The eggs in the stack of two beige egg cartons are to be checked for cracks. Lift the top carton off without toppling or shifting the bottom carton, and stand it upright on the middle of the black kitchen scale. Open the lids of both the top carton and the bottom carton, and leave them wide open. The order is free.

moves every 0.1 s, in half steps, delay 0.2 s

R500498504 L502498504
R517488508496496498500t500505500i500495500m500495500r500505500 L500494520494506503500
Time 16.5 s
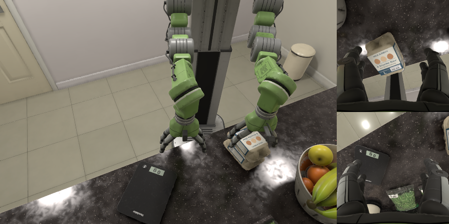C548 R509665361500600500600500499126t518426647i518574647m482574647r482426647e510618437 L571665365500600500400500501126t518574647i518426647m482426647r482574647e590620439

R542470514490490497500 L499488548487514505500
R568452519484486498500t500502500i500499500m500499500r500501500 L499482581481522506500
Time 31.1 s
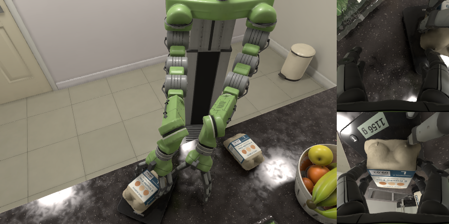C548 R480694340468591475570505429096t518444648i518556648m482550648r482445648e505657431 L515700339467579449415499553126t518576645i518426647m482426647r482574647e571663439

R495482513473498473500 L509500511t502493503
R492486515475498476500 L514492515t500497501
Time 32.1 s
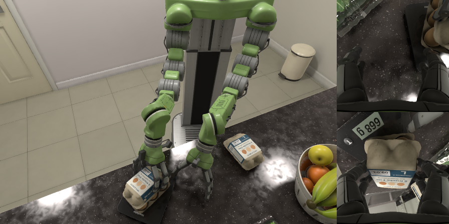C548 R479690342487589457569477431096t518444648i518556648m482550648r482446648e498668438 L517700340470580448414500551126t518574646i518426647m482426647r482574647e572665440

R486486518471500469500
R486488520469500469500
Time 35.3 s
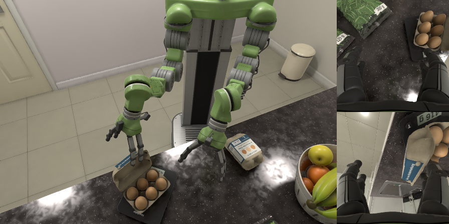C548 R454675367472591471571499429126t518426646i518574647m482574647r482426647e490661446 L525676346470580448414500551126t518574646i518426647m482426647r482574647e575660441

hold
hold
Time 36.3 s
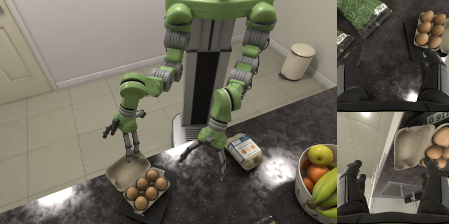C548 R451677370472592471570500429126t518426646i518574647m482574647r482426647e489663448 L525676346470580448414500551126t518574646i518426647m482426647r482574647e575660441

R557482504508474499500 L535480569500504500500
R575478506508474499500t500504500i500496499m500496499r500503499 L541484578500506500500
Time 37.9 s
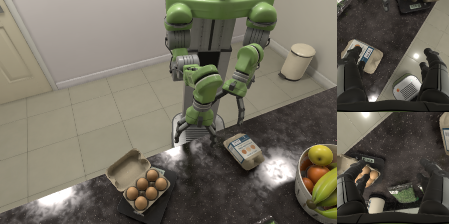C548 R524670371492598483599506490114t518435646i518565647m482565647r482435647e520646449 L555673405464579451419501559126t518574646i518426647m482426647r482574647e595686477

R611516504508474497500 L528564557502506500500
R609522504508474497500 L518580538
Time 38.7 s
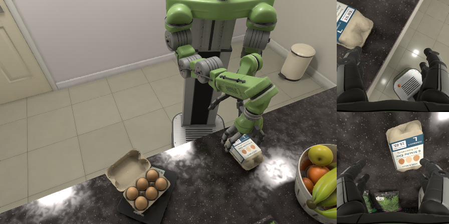C548 R571680373498600496596503529115t518435646i518565647m482566647r482435647e543645441 L563698422461580454424500565126t518574646i518426647m482426647r482574647e605706500

R524514501504484496500
R506506501
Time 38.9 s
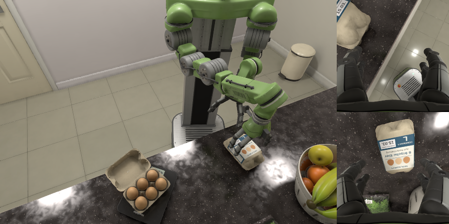C548 R577684373499600498593502536115t518435646i518565647m482566647r482435647e545646440 L563700422461580454424500565126t518574646i518426647m482426647r482574647e606706501

hold
hold
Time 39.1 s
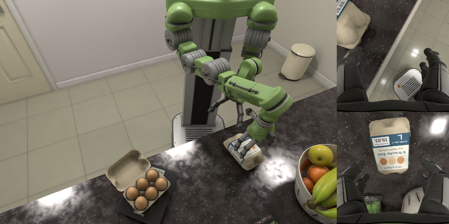C548 R580686373500600500591500542115t518435646i518565647m482566647r482435647e547645439 L563700422461580454424500565126t518574646i518426647m482426647r482574647e606706501

R498498504500500500500
R498498504
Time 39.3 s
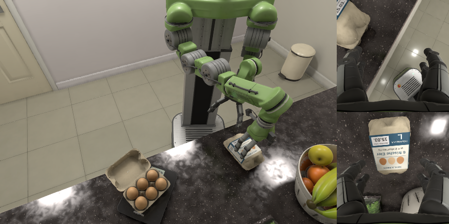C548 R580686373500600500590500543115t518435646i518565647m482566647r482435647e547645439 L563700422461580454424500565126t518574646i518426647m482426647r482574647e606706501

hold
L496500502
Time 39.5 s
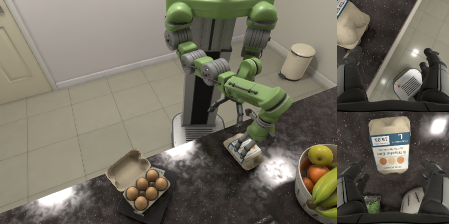C548 R580686373500600500591500543115t518435646i518565647m482566647r482435647e547645439 L563700422461580454424500565126t518574646i518426647m482426647r482574647e606706501

hold
hold
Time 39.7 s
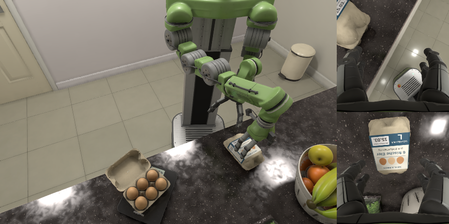C548 R580686373500600500590500543115t518435646i518565647m482566647r482435647e547645439 L563700422461580454424500565126t518574646i518426647m482426647r482574647e606706501

hold
R495524509500494500500t500502500i500498500m500498500r500501500 L488502497500494498500e493506487
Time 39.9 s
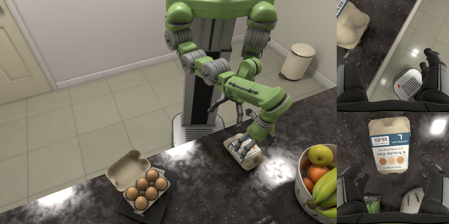C548 R580686373500600500590500543115t518435646i518565647m482566647r482435647e547645439 L563701422461580454424500565126t518574646i518426647m482426647r482574647e606706501

R491546513500490500500t500508502i500489502m500489502r500510502 L477504492500490498500
R491542511500492500500t500502501i500497501m500498501r500502501e495532509 L479504494500492500500
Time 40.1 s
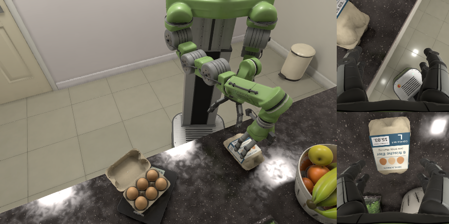C548 R580686373500600500590500543115t518435646i518565647m482566647r482435647e547645439 L563701422461580454424500565126t518574646i518426647m482426647r482574647e606706501

Rt500508502i500489502m500489502r500511502e497490506 L490498497e498502496
Rt500497499i500504499m500504499r500496499
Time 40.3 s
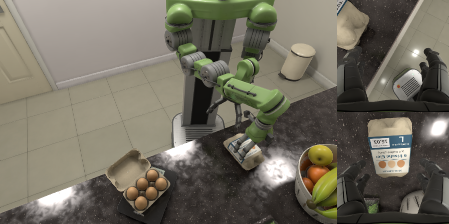C548 R579692374500600500589500546106t518439647i518560648m482561648r482439648e546651441 L560701421463580453421500561126t518574646i518426647m482426647r482574647e604707499

Ri500503498r500496498
R500520504t500497499i500503499m500503499r500496499 L502502498
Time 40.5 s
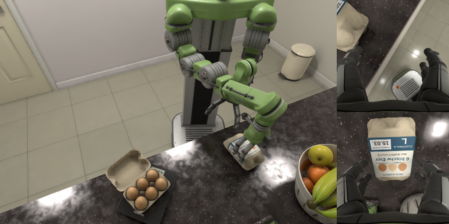C548 R579693374500600500588500547104t518439648i518559648m482560648r482440648e546650441 L560701420464580452421500561126t518574646i518426647m482426647r482574647e604707499

R498542502t500505500i500493500m500493500r500506500 L505504491
R498542502t500501500i500501500m500500499r500501499 L505504491
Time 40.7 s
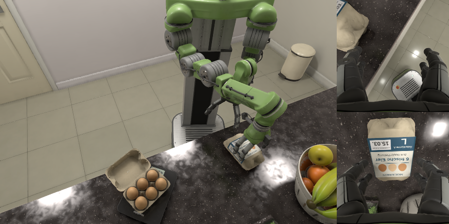C548 R579692374500600500588500547105t518439647i518560648m482560648r482439648e545649441 L560701421463580452421500561126t518574646i518426647m482426647r482574647e604707499

Re498476504
Rt500500499i500501499m500503499r500498499e497456506 Le500502496
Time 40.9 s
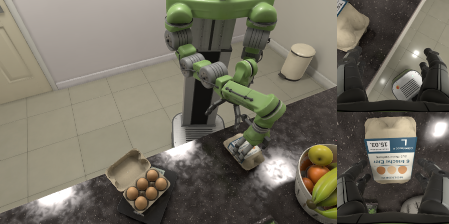C548 R579697374500600500588500547105t518439647i518560647m482560647r482439647e545653441 L560702420463580452421500561126t518574646i518426647m482426647r482574647e604707498

R498502504t500504500i500497500m500501500r500504500 L500500500
R496518504i500496500r500505500 L503506494
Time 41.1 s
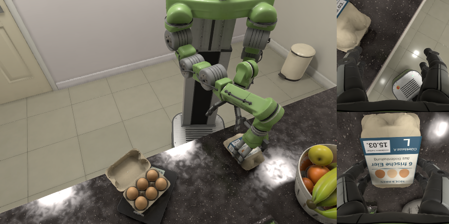C548 R579700374500600501588500547104t518440647i518560647m482560647r482440647e545652442 L561702419463580452421500561126t518574646i518426647m482426647r482574647e604707499

R498512500i500495500r500505500 L506504485
R498508502t500499500r500499500 L508506485
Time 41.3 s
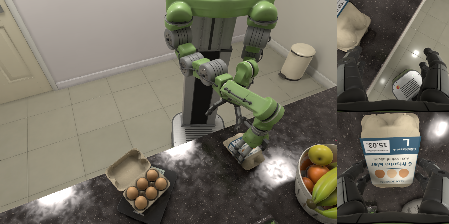C548 R579700374500600500588500547102t518441646i518559647m482561647r482440647e545649443 L561702419463580452421500561126t518574646i518426647m482426647r482574647e604708498

Rt500501500i500498500m500497500r500503500 L505508491
Rt500512501i500483501m500481502r500519501 L504510496
